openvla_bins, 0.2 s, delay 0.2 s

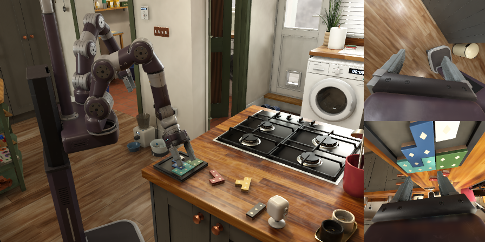R 19 164 1307, 41 90 -13, 72 -23 65, 63. L -307 -202 1942, 36 89 27, -3 30 -95, 94. Base. Camera 754, -3 -91 -42

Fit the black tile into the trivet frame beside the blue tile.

154 137 102 131 131 136 214 128 128 128 128 128 128 255 128 128 128
